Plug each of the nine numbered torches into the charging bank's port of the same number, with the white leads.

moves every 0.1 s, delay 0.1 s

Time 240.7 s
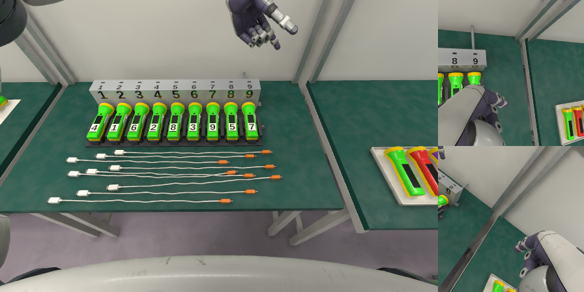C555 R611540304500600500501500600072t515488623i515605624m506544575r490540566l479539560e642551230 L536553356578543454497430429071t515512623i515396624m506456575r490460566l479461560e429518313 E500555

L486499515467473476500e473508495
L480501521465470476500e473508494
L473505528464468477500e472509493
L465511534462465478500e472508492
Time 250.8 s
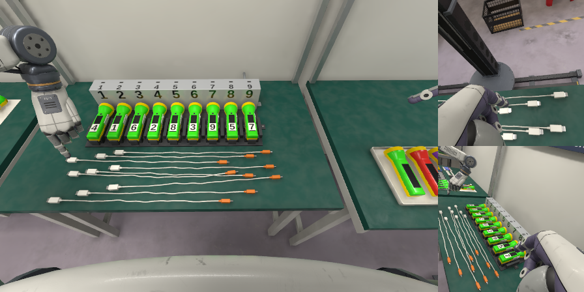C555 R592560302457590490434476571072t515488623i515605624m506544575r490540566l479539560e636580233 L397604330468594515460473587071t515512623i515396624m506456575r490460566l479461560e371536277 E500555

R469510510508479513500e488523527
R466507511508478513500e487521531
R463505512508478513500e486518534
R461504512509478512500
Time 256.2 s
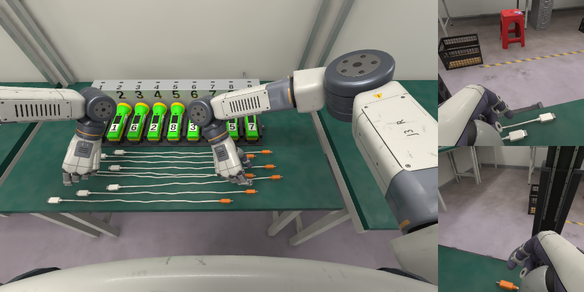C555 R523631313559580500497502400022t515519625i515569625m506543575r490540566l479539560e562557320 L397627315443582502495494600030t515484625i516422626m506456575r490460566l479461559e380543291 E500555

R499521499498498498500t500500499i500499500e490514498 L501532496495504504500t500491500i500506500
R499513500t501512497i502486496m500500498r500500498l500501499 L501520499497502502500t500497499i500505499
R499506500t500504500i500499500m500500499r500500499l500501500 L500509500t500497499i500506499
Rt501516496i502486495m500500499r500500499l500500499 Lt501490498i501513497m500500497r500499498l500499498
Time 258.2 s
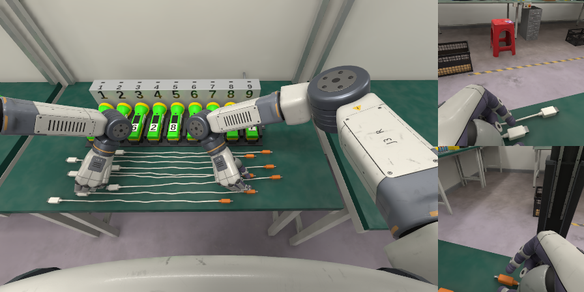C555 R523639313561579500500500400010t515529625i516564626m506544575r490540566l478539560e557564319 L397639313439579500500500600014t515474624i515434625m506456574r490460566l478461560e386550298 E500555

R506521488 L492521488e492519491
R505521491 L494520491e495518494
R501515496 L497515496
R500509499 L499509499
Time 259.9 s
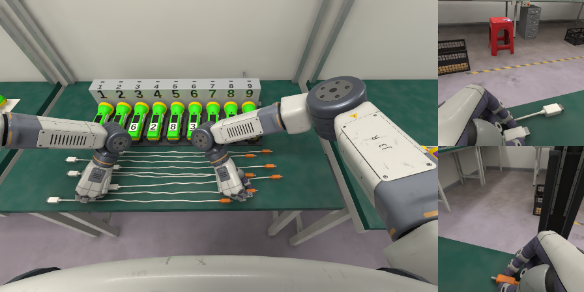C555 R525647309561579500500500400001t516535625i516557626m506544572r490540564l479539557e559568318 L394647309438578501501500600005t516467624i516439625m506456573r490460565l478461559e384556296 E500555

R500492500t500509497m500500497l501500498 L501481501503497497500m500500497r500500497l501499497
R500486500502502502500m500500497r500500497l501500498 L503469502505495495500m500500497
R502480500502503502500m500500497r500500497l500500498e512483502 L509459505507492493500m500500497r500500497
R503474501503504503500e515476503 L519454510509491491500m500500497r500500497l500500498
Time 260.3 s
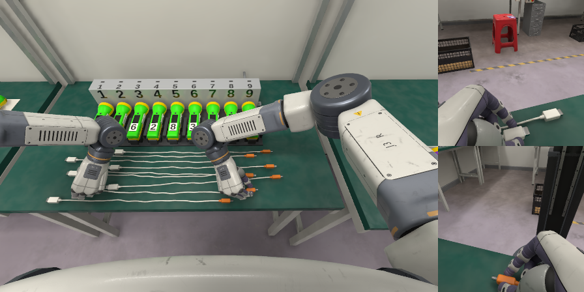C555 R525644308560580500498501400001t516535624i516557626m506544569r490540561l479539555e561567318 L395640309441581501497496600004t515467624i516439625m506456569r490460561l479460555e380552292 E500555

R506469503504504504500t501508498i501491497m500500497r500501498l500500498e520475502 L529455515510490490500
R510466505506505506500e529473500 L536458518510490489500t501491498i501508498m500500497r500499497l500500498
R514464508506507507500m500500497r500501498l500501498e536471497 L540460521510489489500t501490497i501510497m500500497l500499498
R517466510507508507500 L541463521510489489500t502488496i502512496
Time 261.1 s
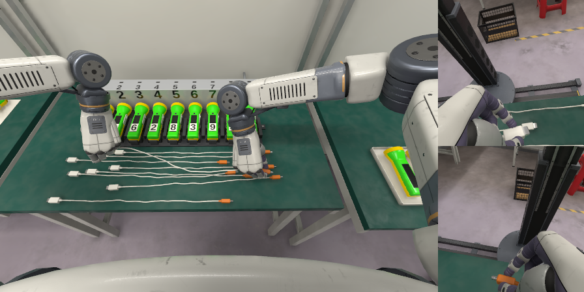C555 R534621314547588505482515403001t516535624i516557626m506544564r490541557l478541551e584547315 L422609322463592511467476591004t516466624i516439625m506455563r490459557l478459551e378539288 E500555

R522470512507508507500e536478482 L542466521510490489500t502486495i502515494e509485507
R522471513507508507500 L543468521511489489500t501488496i501514495e510486508
R523472514508508508500 L545472522511489489500t501489496i501512496e512488510
R522475515508508508500 L546476523510490489500t501490497i501509497
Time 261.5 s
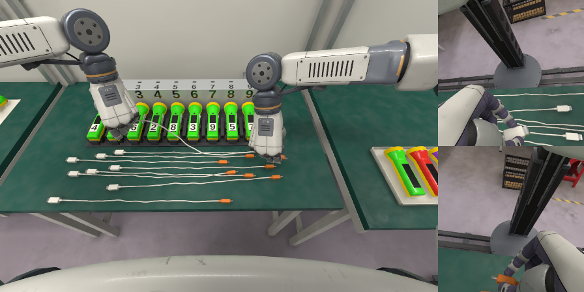C555 R542609319539592509470522407002t516535624i516557626m506545563r490542556l478541551e599539308 L439596331475595520450470581004t516466624i516439625m507455563r490457556l478458551e382534291 E500555

R523478516508508507500 L549481524510490489500t501488496i502511496
R523481517507508507500 L550485525510490489500t501490497i501509497
R523484517507508507500 L551490525510490490500t501488497i502511497e520495517
R523486518508508508500 L551494526510491490500t501487496i502513496e522496518
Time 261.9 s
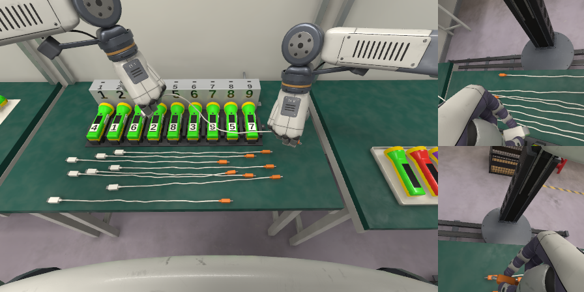C555 R551600325531594515458528414002t516535624i516557626m506545563r490542556l478541551e611536299 L458588340485594530435468569004t516466624i516439625m507455563r490457556l478458551e388531297 E500555

R523489519508508508500 L553498526510491491500t502485495i503515495e525496519
R524492520508507508500 L553501526510491490500t502485495i503517494e527500520
R523495521508507507500 L553503525510491490500t502484495e527502519
R523497522508508507500 L552503526509491490500e528502518
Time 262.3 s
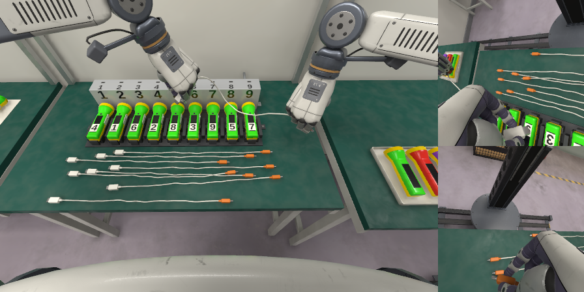C555 R559595332522595522446531422002t516535624i516557626m506545563r490542556l478541551e619536291 L478586350492591540423469556004t516466624i516439625m507455563r490457556l478458551e398529304 E500555

R522500522508508508500 L551503525509492491500e529502517
R523502522508508508500 L552503526510491491500e533501517
R524504523508508508500 L553504527510491491500e534502516
R524504524508508508500 L551505528510491491500e536502515
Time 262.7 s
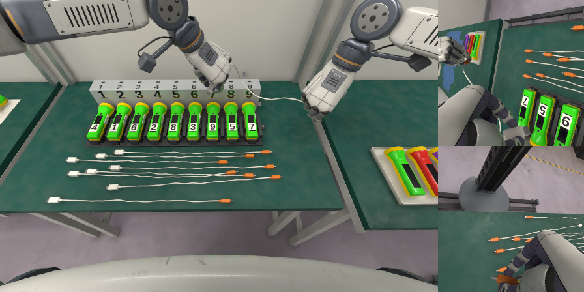C555 R568595341515594530435533432002t516535624i516557626m506545563r490542556l478541551e625538284 L499586360498587550414473543004t516466624i516439625m507455563r490457556l478458551e410530311 E500555

R523505524508507508500t502509497 L547508532510491490500e535507514
R523505524508508507500 L542512538510491490500e536510513
R522505524508508507500 L534515544510491490500
R523505524509508508500 L527518549510491491500
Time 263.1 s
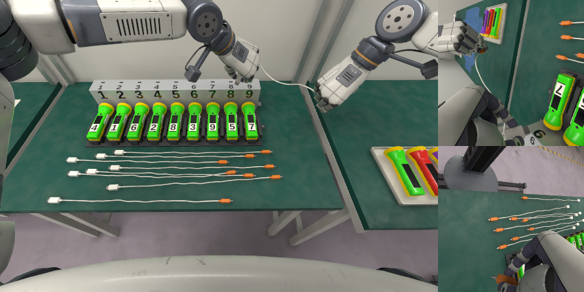C555 R577597351509592539425532443002t517535624i516557626m506545563r490542556l478541551e629541280 L518589373502580560406481529004t516466624i516439625m507455563r490457556l478458551e424532317 E500555

R523506523508507508500 L520521551510491491500
R523505523508508508500 L516523553510491491500e530527507
R521505523508508507500 L513525552509492492500
R520504521508507507500 L510527548509492492500
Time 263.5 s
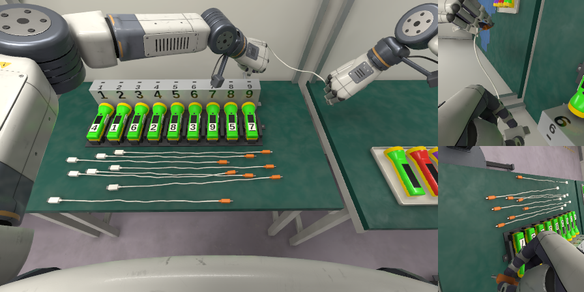C555 R586599360505588548416529455002t517535624i516557626m506545563r490542556l478541551e631545276 L528595392504572569402491515004t516466624i516439625m507455563r490457556l478458551e436541320 E500555

R517504518506506506500 L507530538508493493500
R514504514505505505500 L503533526507494494500
R509502511504503503500 L501532516506495496500
R506501506503502502500 L499525509504497498500
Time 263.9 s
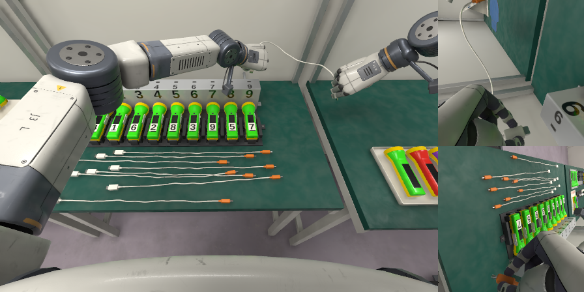C555 R593600368502584555410525465001t517535624i516557626m506545563r490542556l478541551e632548275 L532606408504565576400500505004t516466624i516439625m507455563r490457556l478458551e447554321 E500555

R503500503 L500515504503498499500t502486495i502514495
R502500501t500508498 L499507502t501492497i500509497
Lt501494498i500507498
hold
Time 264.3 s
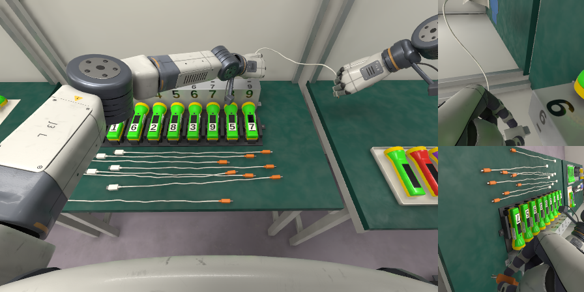C555 R595600369501582557409524467002t517535624i516557626m506545563r490542556l478541551e632548275 L532613410503561579400502502004t516466624i516439625m507455563r490457556l478458551e449558320 E500555

hold
hold
hold
hold
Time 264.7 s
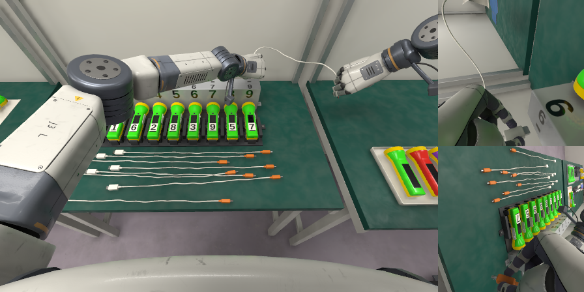C555 R595600369501582557409525467002t517535624i516557626m506545563r490542556l478541551e632548275 L532613410502561579400502502005t517467624i515439625m507455563r490457556l478458551e450558320 E500555

L500502500501501500500
L500505500502501501500
L500508500503501502500
L500509500504501502500e500510499
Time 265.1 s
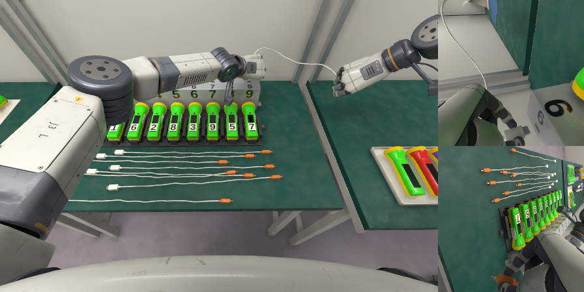C555 R595600369501582557409525467002t517535624i516557626m506545563r490542556l478541551e632548275 L532613410503561580400501503005t517467624i515439625m507455563r490457556l478458551e450559320 E500555

L500509500e499510498
L500509500
L500506501
L499504501499499499500
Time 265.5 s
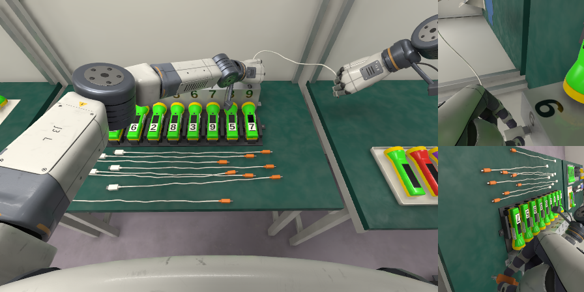C555 R595600369501582557409525467002t517535624i516557626m506545563r490542556l478541551e632548275 L532617410503558582400500503005t517467624i515439625m507455563r490457556l478458551e450562320 E500555

L498503503496499499500t500492498i501508497
L498503504493499499500t501490498i502510497
L499503503497499499500t501489497i502512496e502506499
Re500497500 L499504499503500500500t502487496i502514496e494506499
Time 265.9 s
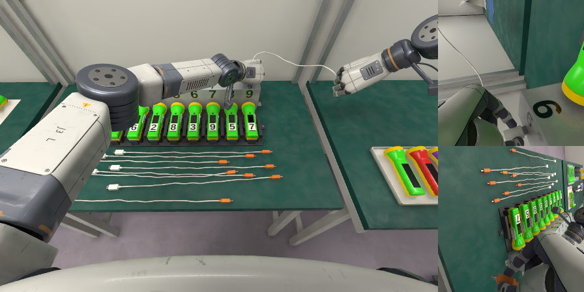C555 R595600370501582557409525467002t517535624i516557626m506545563r490542556l478541551e632548275 L532617411503561579400501503005t516466624i516439625m507455563r490457556l478458551e451563320 E500555

L499506497508500500500t502485495i502516495
L499505497507500500500t503484495i503517494e492506499
L500504498501500500500i503518493e502494502
L499502502496500500500e507484502
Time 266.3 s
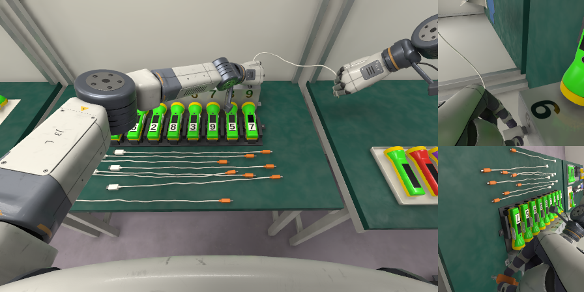C555 R595600370501582557409525467002t517535624i516557626m506545563r490542556l478541551e632547275 L532618410503556583400502502004t515465624i515439625m507455563r490457556l478458551e449565320 E500555

L499501503e508485502
Le504494501
hold
hold
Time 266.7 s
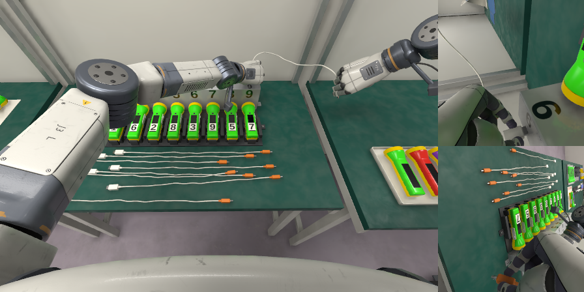C555 R595600370501582557409525467002t517535624i516557626m506545563r490542556l478541551e632547275 L532618411503558581400502503004t515466624i516440625m507455563r490457556l478458551e451560320 E500555

hold
hold
hold
hold
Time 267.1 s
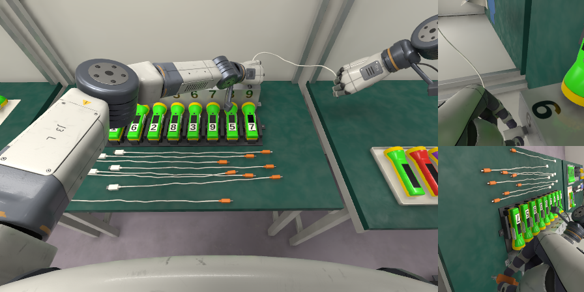C555 R595600370501582557409525467002t517535624i516557626m506545563r490542556l478541551e632547275 L532618411503558581400502503004t516466624i516440625m507455563r490457556l478458551e451560320 E500555

L499504502498498500500
L499505503495496500500
L499505503492496500500e507509499
L498506504491496499500e506514498
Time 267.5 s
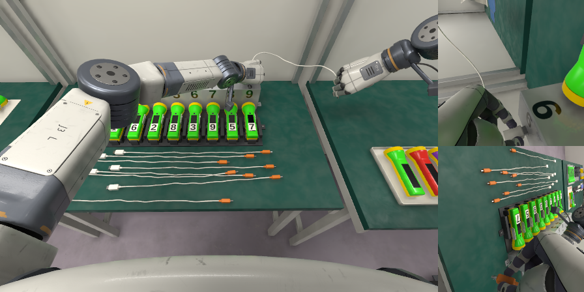C555 R595600370501582557409525467002t517535624i516557626m506545563r490542556l478541551e632547275 L532618411502560580400502500004t515466624i516440625m507455563r490457556l478458551e452561320 E500555

R500501502 L497507503497497500500e500512498
L498509500504499501500e496504499
L498510497508500501500
L498510497507500500500e492509500
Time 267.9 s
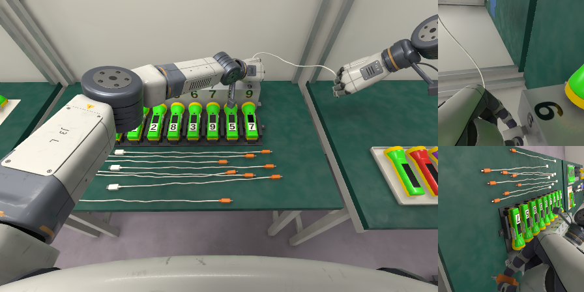C555 R595600370501582557409525467002t517535624i516557626m506545563r490542556l478541551e632547276 L532618412499563578400503497004t514466624i516439625m507455563r490457556l478458551e453563320 E500555

L499509499501500500500t505484494i503516494e498500499
L498506503496500500500e509488502
L497505504493500501500e512483502
L498503505491499500500e509493499
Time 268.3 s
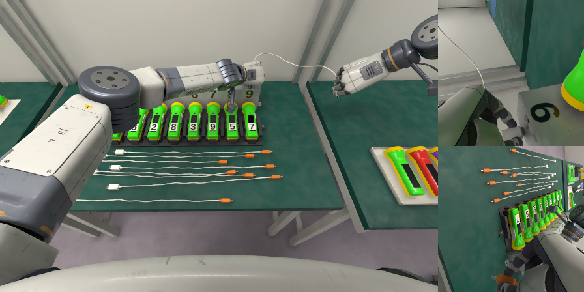C555 R595600370501582557409525467002t517535624i516557626m506545563r490542556l478541551e632548276 L532619411500559581400503497004t514465624i516439625m507455563r490457556l478458551e452562320 E500555

L498503506489499500500
L498504505490499500500
L497506502499500501500e499508499
L498507498508500501500e490500501
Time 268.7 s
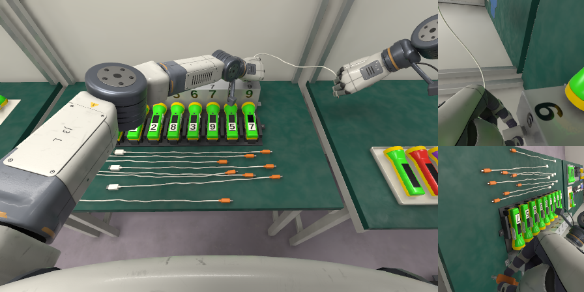C555 R595600370501582557409525467002t517535624i516557626m506545563r490542556l478541551e632547276 L532618412499569573400503496004t515466624i516439625m507455563r490457556l478458551e456562320 E500555

L498508497511500501500
L499508496510501501500
L499508498508500501500
L498507499
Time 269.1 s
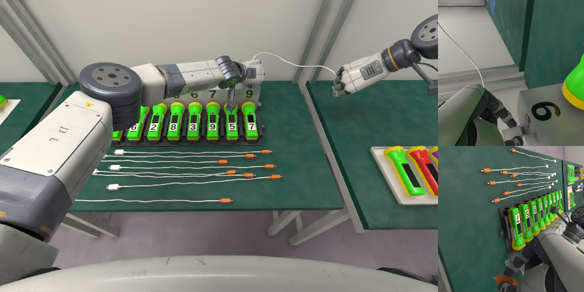C555 R595600370501582557409525467002t517535624i516557626m506545563r490542556l478541551e632547275 L532618411499560580400503497004t515465624i516439625m507455563r490457556l478458551e452563320 E500555

L498505501500499500500
L498505502t506484495
hold
hold
